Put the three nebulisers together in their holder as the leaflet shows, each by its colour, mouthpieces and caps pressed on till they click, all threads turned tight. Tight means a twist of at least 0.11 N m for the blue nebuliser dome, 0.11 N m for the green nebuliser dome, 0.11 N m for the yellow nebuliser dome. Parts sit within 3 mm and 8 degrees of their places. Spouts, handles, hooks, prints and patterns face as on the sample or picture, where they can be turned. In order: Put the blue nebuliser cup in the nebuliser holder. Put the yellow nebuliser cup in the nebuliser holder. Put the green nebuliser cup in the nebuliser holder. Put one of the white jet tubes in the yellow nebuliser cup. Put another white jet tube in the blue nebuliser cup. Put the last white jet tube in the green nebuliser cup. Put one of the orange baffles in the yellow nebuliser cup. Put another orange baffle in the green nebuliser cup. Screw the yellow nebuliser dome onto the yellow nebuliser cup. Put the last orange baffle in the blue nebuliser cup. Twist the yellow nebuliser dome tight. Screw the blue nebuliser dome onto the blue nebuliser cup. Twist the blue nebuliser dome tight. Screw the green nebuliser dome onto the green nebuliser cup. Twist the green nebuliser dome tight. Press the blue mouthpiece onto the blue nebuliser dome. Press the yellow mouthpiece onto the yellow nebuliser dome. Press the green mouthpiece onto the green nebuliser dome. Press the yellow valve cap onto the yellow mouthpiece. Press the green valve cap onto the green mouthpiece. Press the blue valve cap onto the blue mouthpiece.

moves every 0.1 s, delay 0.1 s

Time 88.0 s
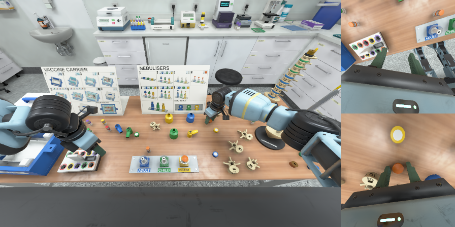C550 R564648356500600500414500449042e598572291 L427609294500600500587500451059e361550257 E500550

hold
hold
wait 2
R500492500
R499481500
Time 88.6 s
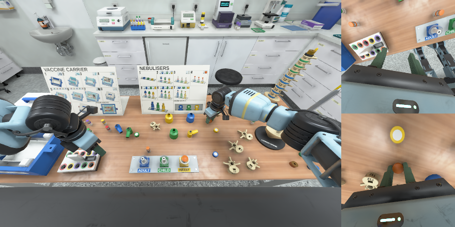C550 R564648356500600500414500449028e599571291 L427609294500600500587500451059e361550257 E500550

R496464497
R490454490
R476459477e513481498
R463472465
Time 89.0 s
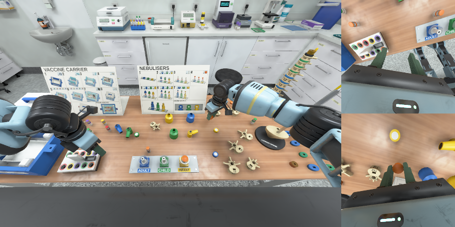C550 R559630351500600501414500449028e604564290 L427609294500600500587500451059e361550257 E500550

R455484458
R453491456499500501500
R452494456
R452495456e484503508
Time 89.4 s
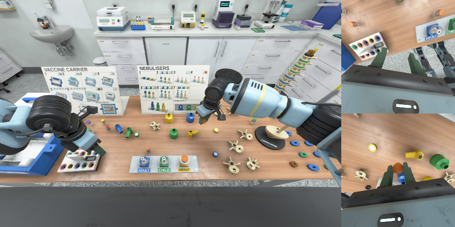C550 R538625333500600500414500449028e602564291 L427609294500600500587500451059e361550257 E500550

R451495455
R452494456
R453494456
R452495455
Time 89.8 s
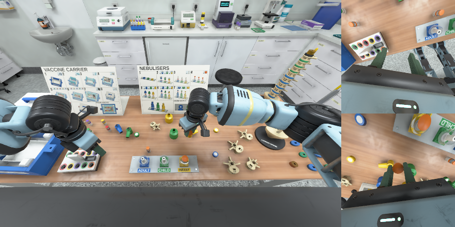C550 R520623317500600501414500449028e591567296 L427609294500600500587500451059e361550257 E500550

R453496456e461506510
R454497458499500501500e459505509
R464500467
R475503476
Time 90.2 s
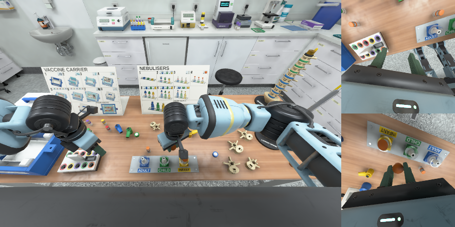C550 R500622299500600500414500449028e574569299 L427609294500600500587500451059e361550257 E500550

R486504488
R494505495
R498504498
hold
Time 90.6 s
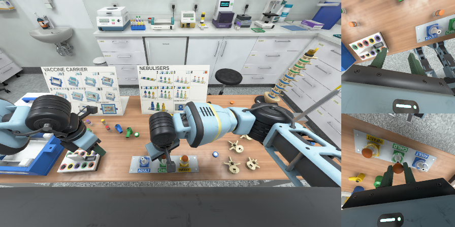C550 R494624294500600500414500449028e570571299 L427609294500600500587500451059e361550257 E500550

R500501500
R500501500
hold
hold
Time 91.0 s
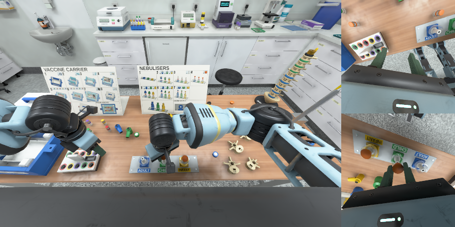C550 R494624293499600500414500449028e570571299 L427609294500600500587500451059e361550257 E500550

R500506502
R500513504
R501516504
R501515502
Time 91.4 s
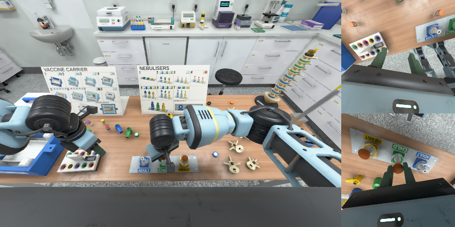C550 R494629295500600500414500449028e571573298 L427609294500600500587500451059e361550257 E500550

R500512501
R499510500
R499508500
R500506500
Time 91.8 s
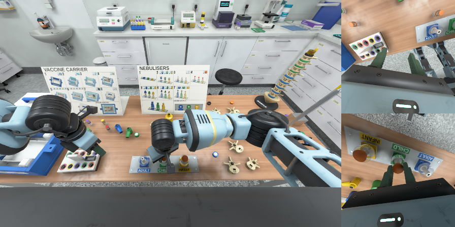C550 R494633295500600500414500449028e570576297 L427609294500600500587500451059e361550257 E500550

R500505500
R500504500
hold
hold
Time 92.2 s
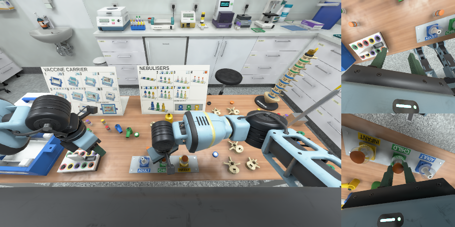C550 R494635295500600500414500449028e570577297 L427609294500600500587500451059e361550257 E500550

R500500500500500500512
hold
hold
hold
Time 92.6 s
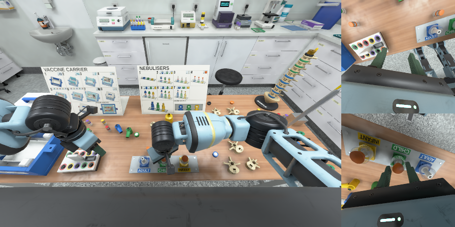C550 R494635295500600500414500449040e570577297 L427609294500600500587500451059e361550257 E500550

R500498500 L501500500
R500491500 L508501501
R503482501 L517503503
R516471506 L533506506
R531463513500500500503e530475504 L547509507e531509547
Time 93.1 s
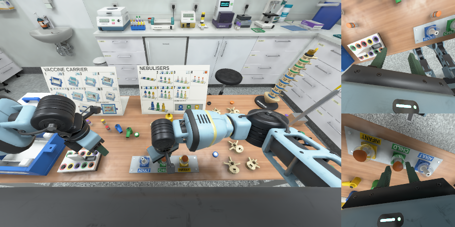C550 R495629295500600500414500449040e574573298 L433610295500600500587500451059e365552265 E500550

R545466519500501500500 L557510508e541511552
R553474522 L560510509e547512550
R558479523500501499500 L562511509e553513547
R559481523500502499500 L561511509500500500500e556512541
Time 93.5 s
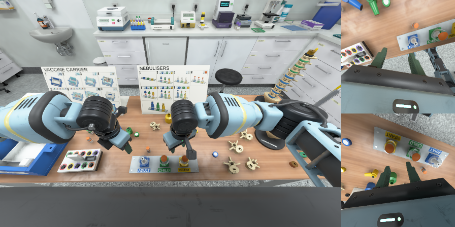C550 R515615303499600500413499450043e595563295 L457615299500600500587500451059e386557287 E500550

R559482524 L560511509
R559482524500502499500 L561510509
R559483524 L562511509
R559483524500502499500 L561511509
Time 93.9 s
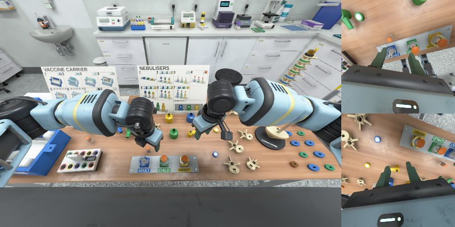C550 R541607313499600500412499453043e615557284 L484619303500600500587500451059e412562299 E500550

R559482524 L560511509
R559482525501502500500e527484474 L557511509
R559482524 L545511507
R558482524500502499500 L530511505
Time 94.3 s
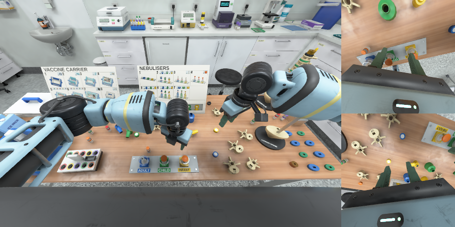C550 R567599323499600500411499455043e627551272 L509625307500600500587500451059e435566302 E500550

R558483524500502499500 L515511504
R558482524500502499500 L506508503
R559481524 L502504501
R559482524501502499500 L500502500
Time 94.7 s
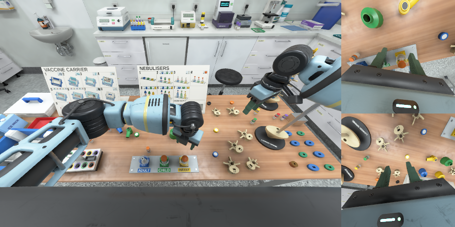C550 R597590334499600499410499457043e631548267 L516629308500600500587500451059e440568302 E500550

R558482524501502499500e501489499 L500501500
R558482524500502499500 L500501500
R556485524
R550490521500501499500
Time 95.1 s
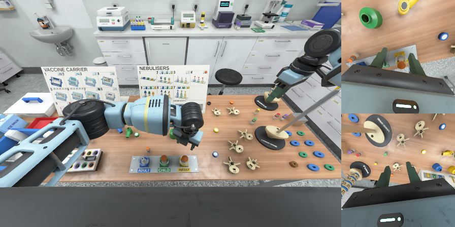C550 R619583342499600500408498460043e630544269 L516629308500600500587500451059e440568301 E500550

R535496515
R520500510
R509502506
R504503502
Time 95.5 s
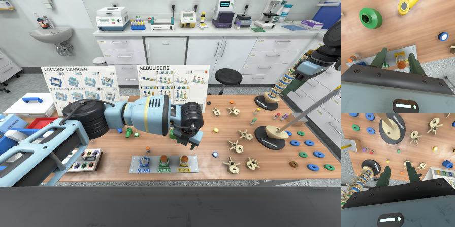C550 R633582347499600500408499460043e627542273 L516629308500600500587500451059e440568301 E500550

R501503501
hold
R499501500
R499501500
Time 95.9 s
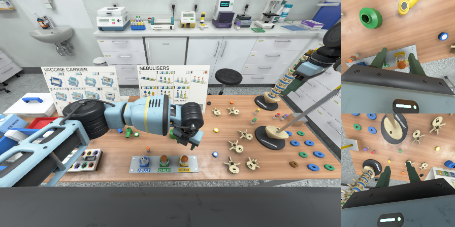C550 R633583347499600500408499460043e627543273 L516629308500600500587500451059e440568301 E500550

hold
hold
B501500500
B507503500
B518507501
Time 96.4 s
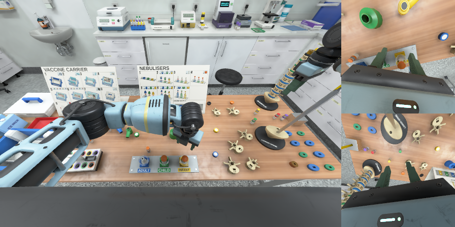C550 R633583348499600500408499460043e627543274 L516629308500600500587500451059e439568302 E500550

B531512502
B542516502
B551520502
B556522502
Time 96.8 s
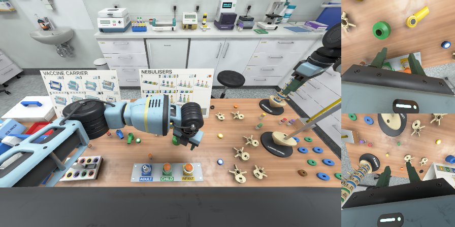C550 R633583348499600500408499460043e627543273 L516629308500600500587500451059e440568302 E500550

B557522503
B555521503
B551520502
B544517501
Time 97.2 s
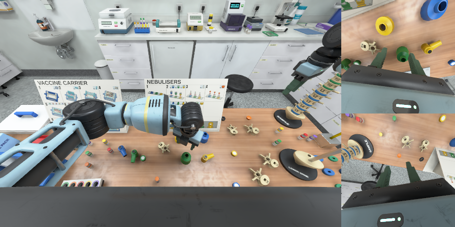C550 R633583347499600500408499460043e626543275 L516629308500600500587500451059e439568304 E500550

B534513502
B522509501
B509504500
hold
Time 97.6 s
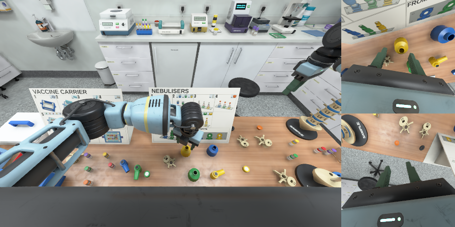C550 R633583347499600499408499460043e628543272 L516629307500600500587500451059e440568300 E500550

hold
hold
hold
hold
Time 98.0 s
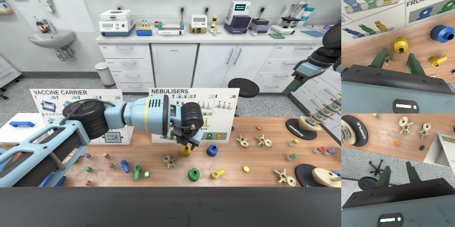C550 R633583348499600500408499460043e627543273 L516629308500600500587500451059e440568302 E500550

hold
hold
hold
hold
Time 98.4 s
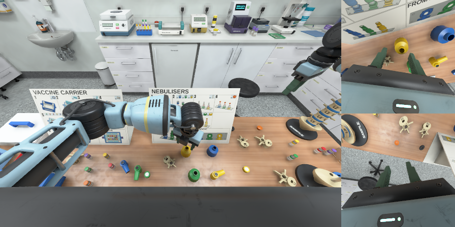C550 R633583348499600500408499460043e627543273 L516629308500600500587500451059e440568302 E500550

R500509500 L504500498500501500500
R501520498 L508499496500502500500
R503536497 L508499497
R504548497500501500500 L505500498
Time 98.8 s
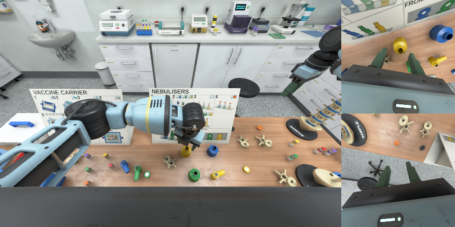C550 R633591347499600500408499460043e628546271 L518629307500600500586500450059e442568301 E500550

R504554496 L502501499
R503554496
R503555496500501500500e499519497
R503555497e497517499
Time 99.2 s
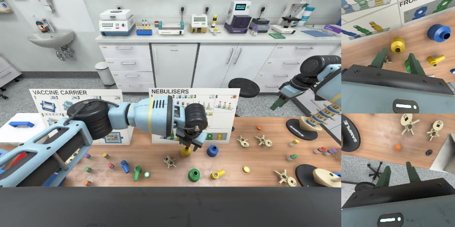C550 R635612346500600500408500461043e629556269 L519629306500600500586500450059e443568301 E500550

R503552497
R502548497
R502534498501501500500
R500521499
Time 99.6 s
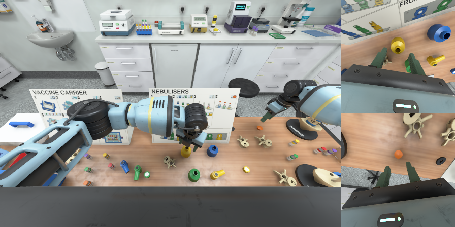C550 R636634344500600499408500462043e626563270 L519629306500600500586500450059e443568301 E500550

R500510500
R500505500
hold
R500501500
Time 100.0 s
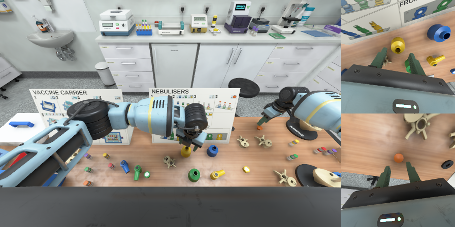C550 R636638344500600500407500463043e626564270 L519629306500600500586500450059e443568301 E500550

hold
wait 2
L500509499
L500518499
L500524499
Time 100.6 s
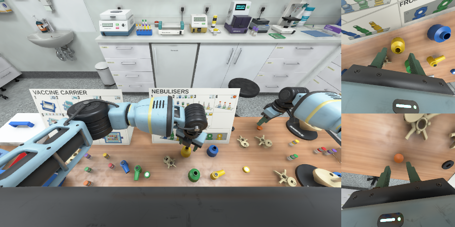C550 R636638344500600500407500462043e626564271 L519633306500600500586500450059e443570301 E500550

L500524500
L500521500
L500515500
L500510500
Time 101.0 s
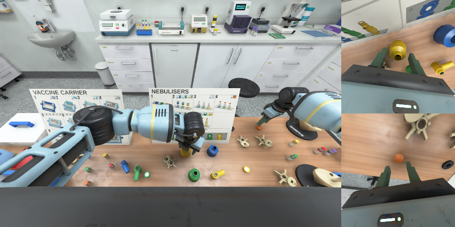C550 R636638344500600500407500462043e626564271 L518641306500600500586500450059e444574299 E500550

L500506501
L500503500
hold
hold
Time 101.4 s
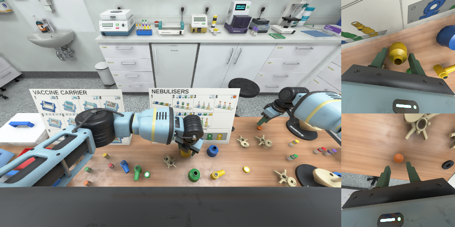C550 R636638344500600500407500462043e626564271 L518643306500600500586500450059e444575299 E500550

L500500500500500500475
hold
hold
hold
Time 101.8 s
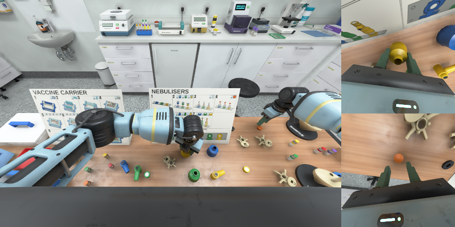C550 R636638344500600500407500462043e626564271 L518643306500600500586500450043e444575299 E500550

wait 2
R500505495
R500511491
R501515491
R500516496
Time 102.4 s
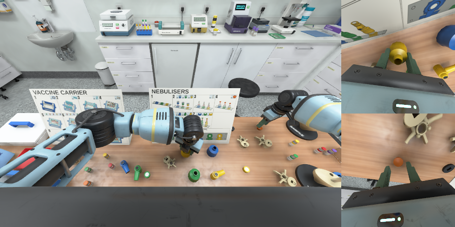C550 R636642342500600500407500462043e627566268 L518643306500600500586500450043e444575299 E500550

R500515499
R499511500
R500508499
R500506500
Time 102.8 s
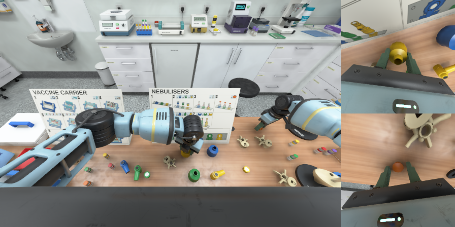C550 R636647341500600500407500462043e626568269 L518643306500600500586500450043e444575299 E500550

R500503500
hold
hold
R500500500500500500481
hold
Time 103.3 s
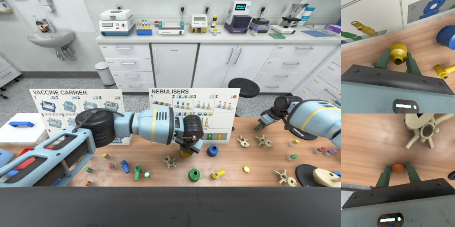C550 R636648341500600500407500462043e625569269 L518643306500600500586500450043e444575299 E500550

hold
hold
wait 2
R500492500 L500492500
R500481500 L499482500
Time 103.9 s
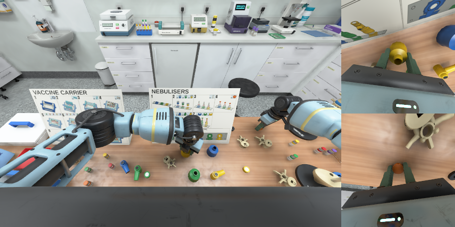C550 R636648341500600500407500462028e626568269 L518643306500600500586500450043e443575299 E500550

R501463501e510481495 L492466499
R499449500e513474493 L482456497500499500500
R489444496 L465458495499496500500
R476449491 L450467493499492501500
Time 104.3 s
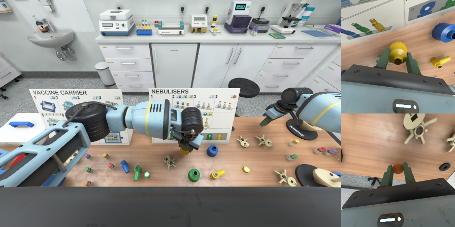C550 R635630341500600501407500463028e631559265 L513628305501600501587500451043e434567302 E500550

R459466485 L442476493499489501500
R446482481 L438480493499487501500
R439493478 L437483492499485500500
R438497477 L437482492500485500500
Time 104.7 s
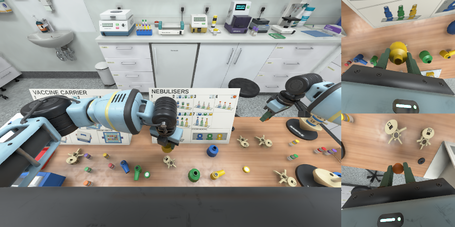C550 R616617334501600501407501463028e635556260 L488617302500600500594500466043e408563298 E500550

R438499477e497501504 L438483492500485501500e441485475
R437499477e494500510 L438482492499485501500
R438499478 L439482493499485500500
R438500478499500501500 L438483493499485500500
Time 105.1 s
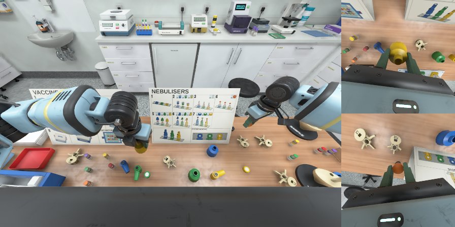C550 R590616325501600501407501463028e632557264 L461609299500600500599500488043e383556285 E500550

R438499478 L438484492500486501500
R439498477 L441485492500487501500
R439499478500500501500 L453490494499490500500
R439499478e471507530 L468497496499494500500
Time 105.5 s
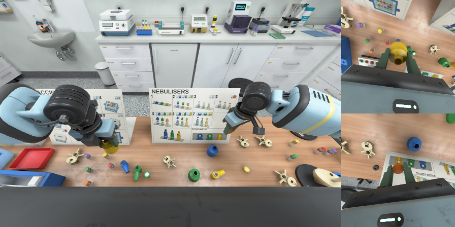C550 R559616315501600500407501463028e624562274 L434602295500600500600500510043e364551264 E500550

R439499478499500501500 L482502498
R440498478 L491503500
R440499477 L496503501
R440498478
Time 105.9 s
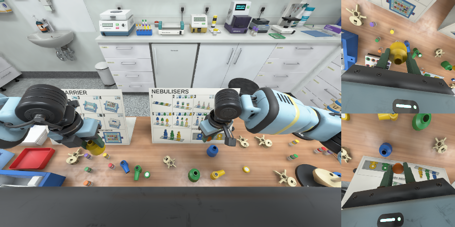C550 R533616306501600500407501462028e607566288 L428603295500600499599500512043e361550258 E500550

R439498478 L500501500
R440498478e444506522
R439498478e441504518
R439499478500500501500e439505512
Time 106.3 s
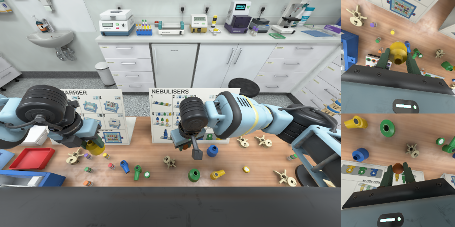C550 R506615297501600500407501462028e581569298 L428603295500600499599500512043e361550258 E500550

R440502478e439506506
R443507479499500501500e442507501
R455514483
R469520489
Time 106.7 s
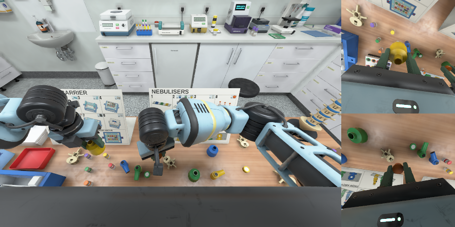C550 R482618289501600500407500463028e557572299 L428603295500600499599500512043e362551258 E500550

R485518495
R495512498
R499506500
hold
